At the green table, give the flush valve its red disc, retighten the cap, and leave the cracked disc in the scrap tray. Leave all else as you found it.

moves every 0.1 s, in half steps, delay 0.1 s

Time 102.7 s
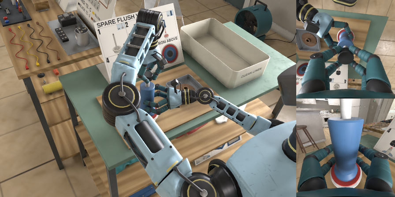C545 R500690435402518504504500600047t519469630i519532631m481532631r481468630e619695397 L498659435500600500417500444015t520515629i519484630m481488629r481513629e481621363

L498500500500624500500t499490496i500519491r500485493
L498500500500634500500m500515493
L498500500498638500500
L498500500500638502500i500519492m500514494r500486494
L498500500500638502500t499491497
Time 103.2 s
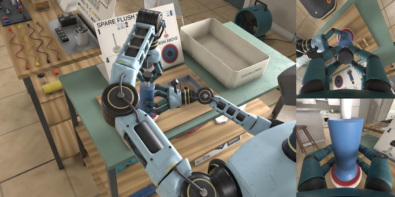C545 R500690435402518504504500600047t519469630i519532631m481532631r481468630e619695397 L498659435500600500403500524016t520515629i519483630m481487629r481513629e481622363

L496500499500640500500
L496502499500640500500
L496502501500640500500
L496502501500638500500i501518492m501514494r501487494
L496502501500638500500
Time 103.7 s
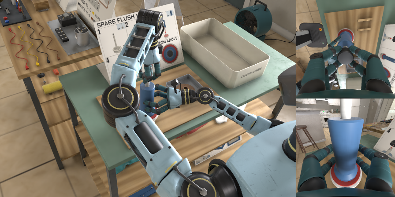C545 R500690435402518504504500600047t519469630i519532631m481532631r481468630e619695397 L499659435500600500468500595016t519515629i519483630m481487629r481513629e481623364

L496502501500638500500t499485493i501528485m501523488r501478488
L496502501500640500500t499481491i501533480m501529483r501471483
L496500501500640500500t499480490i501534479m501529482r501471482
L495500503502640500500i501533480m501528482r501471482
L495500503502638500500i501532480r501471482
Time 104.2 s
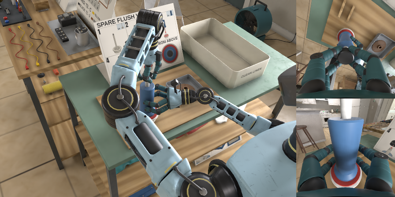C545 R500690435402518504504500600047t519469630i519532631m481532631r481468630e619695397 L499659435500600499562500578014t520514629i519485629m481488629r481513629e481624364

L495500503502638500500t498482491i501531481m501527483r501471482
L497500503500640500500
L497500503500640500500
L497500503500640500500
L498500501500638500500t499481490i500531482m500528482
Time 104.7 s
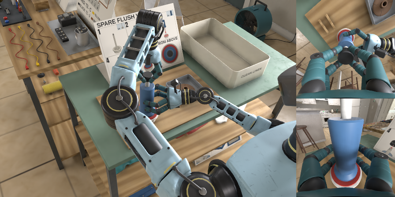C545 R500690435402518504504500600047t519469630i519532631m481532631r481468630e619695397 L498660435500600500598500481013t519514629i519485629m481488629r481513629e481625364

L500500502500632500500
L500500502500622500500
L500500502500606500500
L500500502500584500500
L500500502500558500500
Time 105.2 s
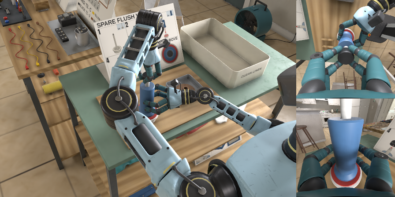C545 R500690435402518504504500600047t519469630i519532631m481532631r481468630e619695397 L498660435500600500554500416013t521514628i519485629m481490628r481513629e481626364

L500500502500534500500
Lt497483492m500524484
Lt496484492i500530482m500523485r500472483
Lt496485493i500529483m500522486r500473484
Lt496486493i500528484m500520487r500474485
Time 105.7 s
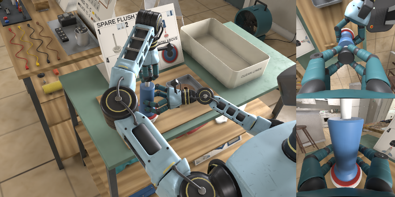C545 R500690435402518504504500600047t519469630i519532631m481532631r481468630e619695397 L498660435500600500532500405011t522512628i519485629m481492627r481513629e481626364

Lt496489495i500524488m500516490r500478488
L502498500t496493497i500518492m500510494r500484492
Lt497495498i500515494m500508496r500487494
Lt497497499i500511496m500504498r500491497
Lt497504501i500501499m500494501r500501500
Lt497509502i500495501m500487503r500508502
Lt497510502i500494501m500486503r500510502
Lt498508502i500495501m500485503r500510502
